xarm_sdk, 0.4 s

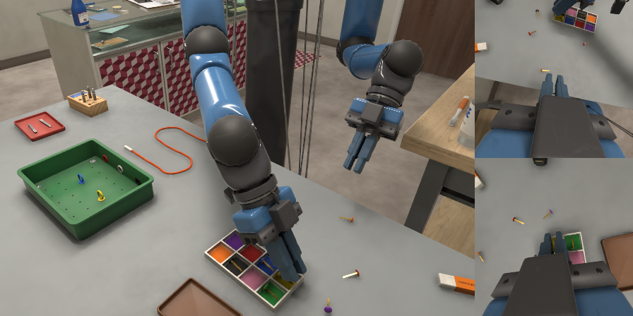R 694 -21 39, 39 42 -82, 73 -69 -1, 10. L 494 117 97, 53 -41 -75, -61 -79 0, 9. Camera 1058 -110 503, -82 0 -57, 0 100 1
right.set_servo_cartesian([694.3, -21.4, 39.3, -179.6, -35.1, 46.3])
right.set_gripper_position(90)
left.set_servo_cartesian([494.1, 116.7, 97.0, 180.0, -41.8, -37.8])
left.set_gripper_position(84)

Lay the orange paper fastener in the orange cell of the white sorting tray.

right.set_servo_cartesian([719.7, -59.7, 73.2, -179.7, -35.1, 39.7])
left.set_servo_cartesian([511.7, 109.2, 78.3, 179.9, -39.5, -61.0])
left.set_gripper_position(87)
